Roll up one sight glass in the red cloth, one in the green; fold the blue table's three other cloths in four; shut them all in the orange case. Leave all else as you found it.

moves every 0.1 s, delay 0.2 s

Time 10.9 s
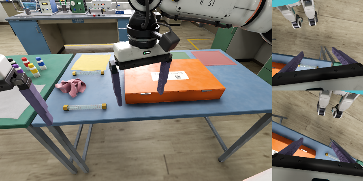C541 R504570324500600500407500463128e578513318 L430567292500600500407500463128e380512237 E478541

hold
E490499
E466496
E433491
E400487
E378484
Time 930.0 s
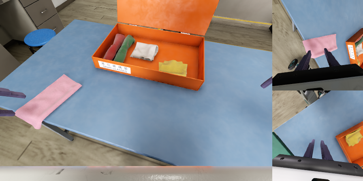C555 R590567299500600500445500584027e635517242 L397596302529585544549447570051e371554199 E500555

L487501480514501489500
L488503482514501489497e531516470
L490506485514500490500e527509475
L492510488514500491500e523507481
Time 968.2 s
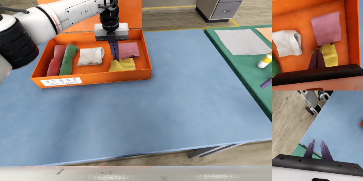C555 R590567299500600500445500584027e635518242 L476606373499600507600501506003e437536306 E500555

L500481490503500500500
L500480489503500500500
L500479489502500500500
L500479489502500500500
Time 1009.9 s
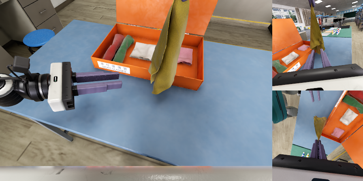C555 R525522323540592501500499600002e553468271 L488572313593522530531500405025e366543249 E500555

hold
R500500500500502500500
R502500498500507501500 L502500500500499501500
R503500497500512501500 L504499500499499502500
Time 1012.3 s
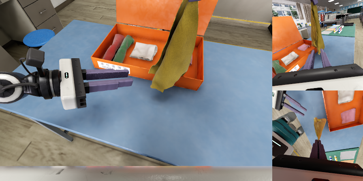C555 R529522320526594478566500575002e556471276 L496570313590528534535500406025e369529261 E500555

R500500500500501500500
hold
hold
hold
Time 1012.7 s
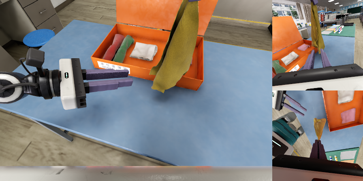C555 R529522320526594477567500574002e556471276 L496570313590528534535500406025e369529261 E500555

hold
hold
hold
hold
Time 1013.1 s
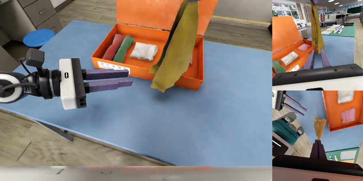C555 R529522320526594477567500574002e556471276 L496570313590528534535500406025e369529261 E500555

hold
hold
L504500502
L507500505500500501497
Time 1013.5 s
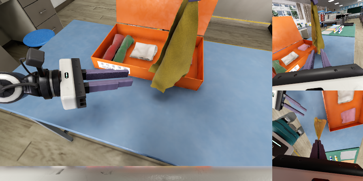C555 R529522320526594477567500574002e556471276 L496570313590528534535500406025e369529261 E500555

L510500508500499502500
L512500510499499503500
L513500511499500504500
L514500511499500504500
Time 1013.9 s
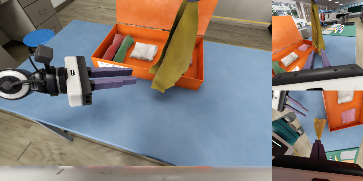C555 R529522320526594477567500574002e556471276 L499570315589530534535500407025e373524266 E500555

L513500510499500503500
L513501509499500502500
L511501507
L509502504500500501500
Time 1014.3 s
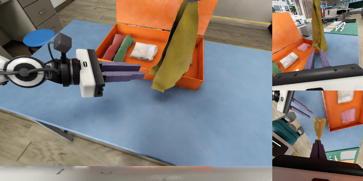C555 R529522320526594477567500574002e556471276 L505570320588535533535500406022e381513276 E500555

L508503504
L508503503
L508503503
L508503503
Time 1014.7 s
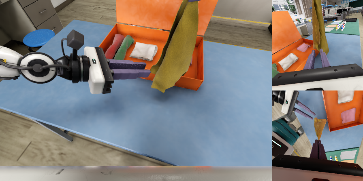C555 R529522320526594477567500574002e556471276 L509571322587536533535501406022e387510281 E500555

L508503503
L507503502
L505502502
L504502502
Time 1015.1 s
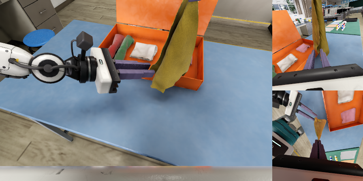C555 R529522320526594477567500574002e556471276 L513573323587536533535500406022e391510284 E500555

hold
hold
hold
hold
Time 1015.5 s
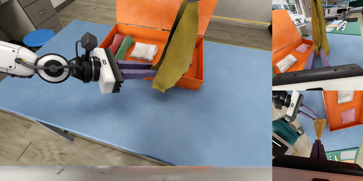C555 R529522320526594477567500574002e556471276 L514573324587536533535501406022e393510286 E500555

hold
L500500500500500500478
hold
hold
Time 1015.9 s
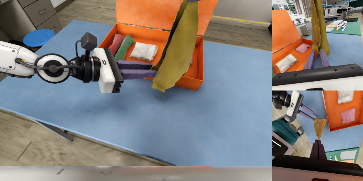C555 R529522320526594477567500574002e556471276 L514573324587536533535501406022e393510286 E500555

hold
hold
hold
hold
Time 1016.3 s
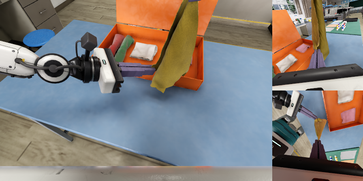C555 R529522320526594477567500574002e556471276 L514573324587536533535501406002e393510286 E500555

hold
hold
hold
hold
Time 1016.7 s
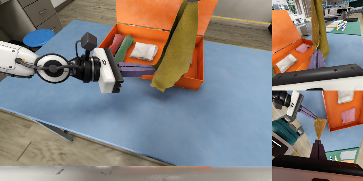C555 R529522320526594477567500574002e556471276 L514573324587536533535501406002e393510286 E500555

hold
hold
hold
hold
hold
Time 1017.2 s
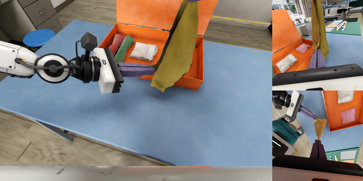C555 R529522320526594477567500574002e556471276 L514573324587536533535501406002e393510286 E500555

R499500501500499500500 L498500500
R497501501500497501500 L494499500499501501500
R495502502501495501500 L488498500498503503500
R494502503501493501500 L483497500498504505500
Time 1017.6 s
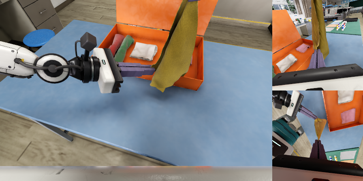C555 R529523320526594478566500575002e556471276 L513573324587536533535500406002e392510286 E500555

R492503503501491501500 L479497500498504506500
R491504504501490502500 L476497501498504506500
R490505505501489503500 L475496502498504506500
R490505505502490503500 L474496501498504507500
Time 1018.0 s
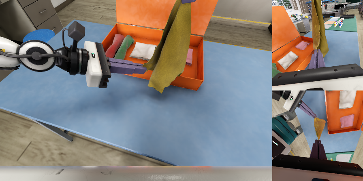C555 R525524322526595483555500584002e555471276 L504572324586545526529500404002e383513278 E500555

R490505505502491503500 L475495501498504508500
R490504504502491503500 L475494503498503508500
R490505505501491504500 L475495503498503507500e493495488
R490505505501491504500 L474495503498503507500e495493489
